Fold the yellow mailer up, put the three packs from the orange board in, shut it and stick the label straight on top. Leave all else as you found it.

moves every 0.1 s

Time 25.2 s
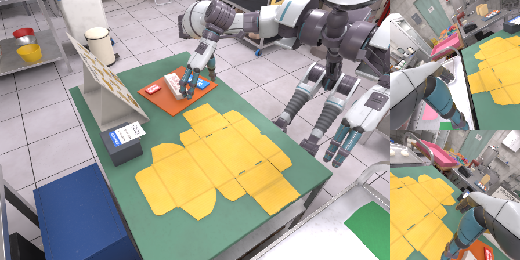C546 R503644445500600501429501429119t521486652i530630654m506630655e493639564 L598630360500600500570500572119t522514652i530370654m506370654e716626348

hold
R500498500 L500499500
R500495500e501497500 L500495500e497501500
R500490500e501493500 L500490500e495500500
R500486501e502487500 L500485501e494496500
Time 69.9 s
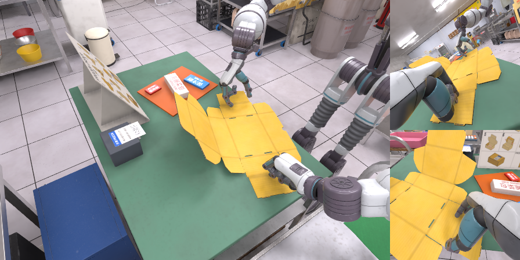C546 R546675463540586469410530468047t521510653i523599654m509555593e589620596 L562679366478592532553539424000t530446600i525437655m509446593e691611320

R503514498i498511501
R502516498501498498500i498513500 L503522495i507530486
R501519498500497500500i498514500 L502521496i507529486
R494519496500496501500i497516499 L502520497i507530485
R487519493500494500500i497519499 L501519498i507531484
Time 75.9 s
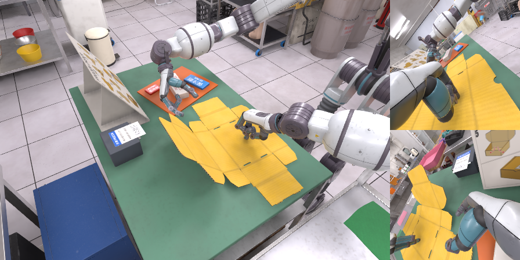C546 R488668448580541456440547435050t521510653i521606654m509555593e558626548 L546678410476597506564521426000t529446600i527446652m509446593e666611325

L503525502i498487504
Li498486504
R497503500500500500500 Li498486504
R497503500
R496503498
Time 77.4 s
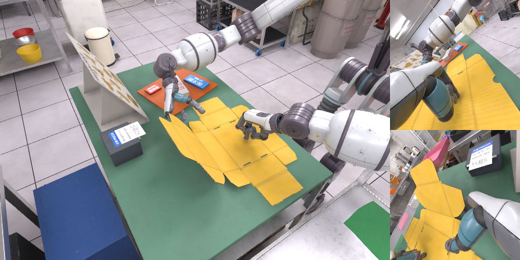C546 R496669425580541457440547435050t521510653i521606654m509555593e558631536 L546678409476597506564521426000t529446600i526444652m509446593e667611325

R520488506e508501525 Li497482505
R523488511499499500500
R521490513497496505500 Li497481505
R519495511495493509500i501495501
R515497510493492512500i501494501 Li497480505
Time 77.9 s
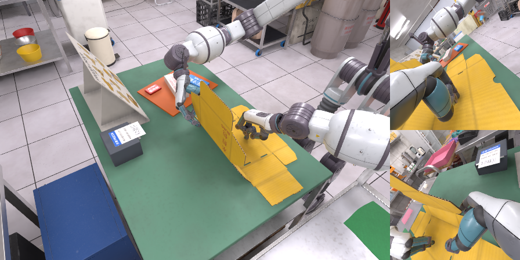C546 R507663430578547458440539431052t521510653i521610654m509555593e563631549 L546678409476597506564521426000t529445600i526444652m509446593e667611325

R513499510491491513500i501493501 Li497480505
R513501511490491514500i501493501 Li497478505
R513503510490491514500i501493500 Li496477505
R512505510492489514500i501493500 Li496477505
R509505510493487513500
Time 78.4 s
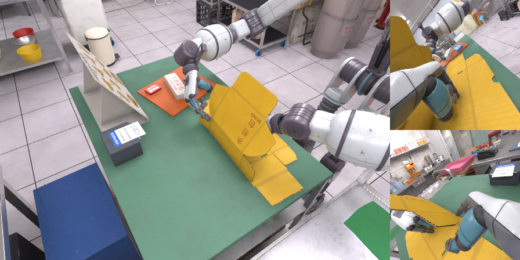C546 R515663435570561462445512417050t521510653i522605655m509555593e570634557 L547678409476597506564521426000t529446600i526440654m509446593e667611325

R506506508495486512500 Li497479504
R505507507497485511500
R505508506498484511500
R504509506498484511500i501496500
R504510505500484511500 Li497481504
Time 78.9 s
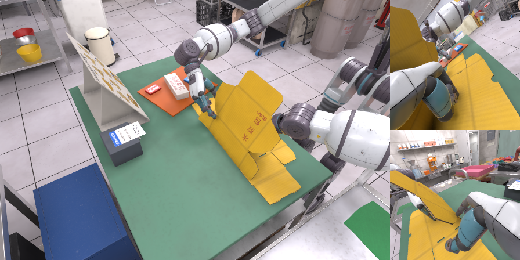C546 R519665439562574475467496406050t521510653i521606655m509555593e570634557 L547678409475597506564521426000t529446600i525438654m509446593e667611325

R503509504502485510500
R502508503503487509500 Li497482504
R500507502503491506500
R498505501502498500500 Li498483504
R495502500501505495500 Li498486503
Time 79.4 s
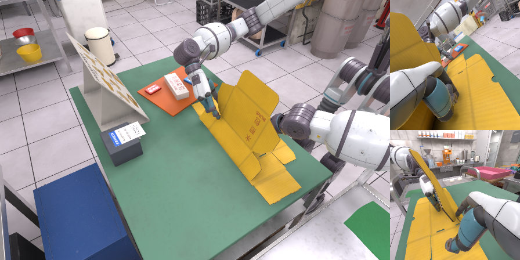C546 R520667441555582487484495401050t521510653i522606655m509555593e567632555 L547678410475597507564522426000t529445600i525438654m509446593e667611325

R492501499500510490500i500496500
R490500498500513488500 Li498484503
R490500497500515487500
R490500496501516487500
R488500495502516487500i500498500
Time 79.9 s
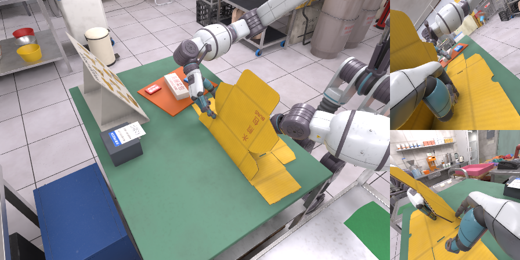C546 R518665439565571473462500408049t521510653i522604654m509555593e570634557 L547678410475597507564522426000t529446600i526439654m509446593e667611325

R487501494504515487500i500499500
R485503494505514486500e498498500
R483505494505513486500i499500500
R480509496507511486500
R478512499509508487500 Li498484504
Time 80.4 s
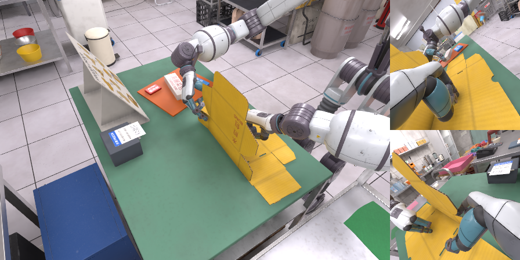C546 R512665436572558462444516419049t521510653i521604654m509555593e568634555 L547678410475597507564521426000t529446600i526439654m509446593e667611325

R476519509508503492500i500501501
R478525518506498497500 Li498485504
R481526521505496500500i500501500m500499501 Li498486503
R484520517504496501500
R490512510 Li497481504
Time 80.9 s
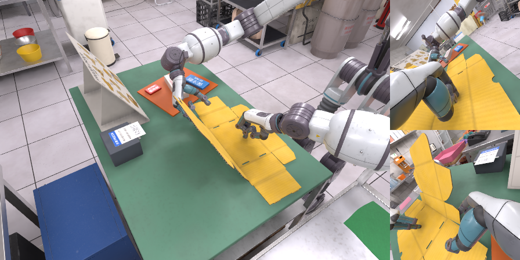C546 R502674444577555468446531422049t521510653i521605655m509554593e563631550 L546678410475597507564522426000t529445600i526439653m509446593e667611325

Li498487504
Rm500501499
hold
Li498488503
R497503499500500500500
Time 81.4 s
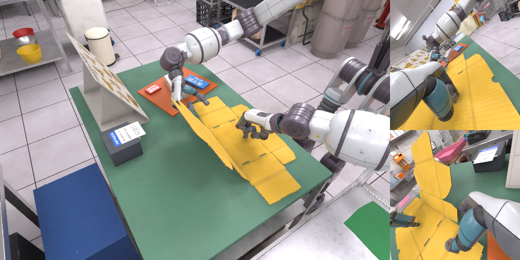C546 R502675445577556469446531422050t521510653i521605655m509555593e563631550 L546678410475597507564522426000t529445600i526439654m509446593e667611325

R496503500 Li498488503
R496503501 Li498489503
Li498484504
hold
Li498485503
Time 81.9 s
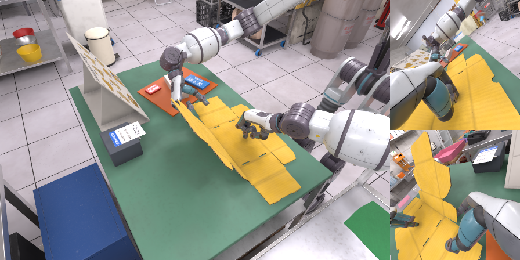C546 R501675445577556469446531422050t521510653i521605655m509555593e563631550 L546678410475597507564522426000t529445600i526438654m509446593e667611325

Li499492502
R497503499500501499500 L501525502498500498500i499495502
R498500495501503496500 L501525501497501498500i500497502
R499496489502506493500 L502525501496501499500i500497501
R500492483503509490500 L503525501496502500500i499493502
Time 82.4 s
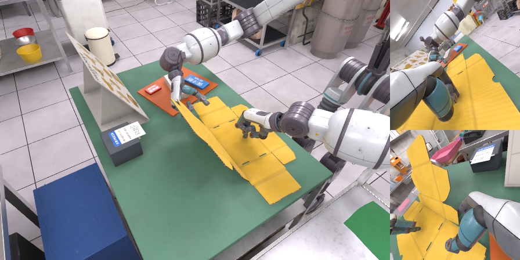C546 R501673442579551465444536426050t521510653i521605655m509555593e563631550 L546678411474596505563521425000t529445600i526441653m509446593e666611325

R501490481503511489500 L504525500496502500500i499493502
R502488479503510490500 L504525500495502500500
R505486480502507493500 L503525500495502501500i500501500
R509484484499502499500 L503525500496502500500i501504499
R512485491496498506500 L503525499497501499500i501505499
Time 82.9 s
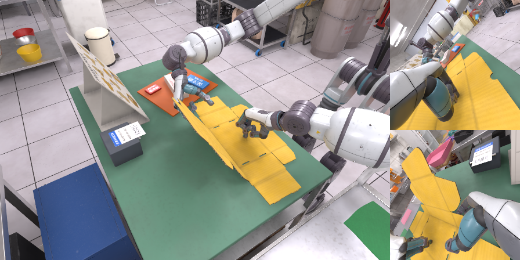C546 R505665433579544457440543433050t521510653i521606655m509555593e563631549 L546678411469595501559520422000t529445600i526442652m509446593e667612325

R514490499494494511500i501500500 Li501505498
R514495505492492513500 Li501503499
R513499508491492514500e511504518 Li501505498
R513502508491492514500 L504525498i501504499
R512504509492491513500i500498500 Li501505498
